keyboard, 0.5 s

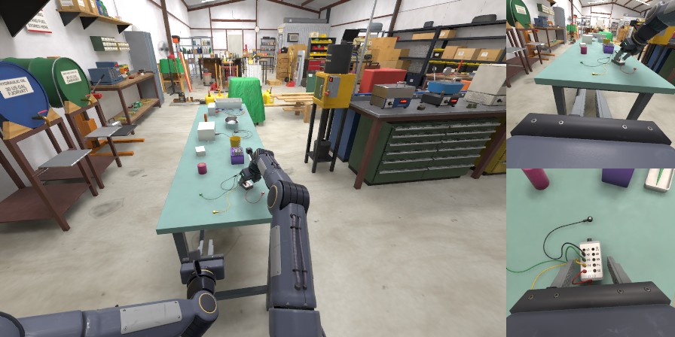R -31 562 833, -33 82 47, 82 0 57, 62. L -146 533 430, -14 21 97, 99 1 14, 17. Camera 597, 0 51 86, 100 0 0

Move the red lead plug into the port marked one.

R> d16 r69 s24
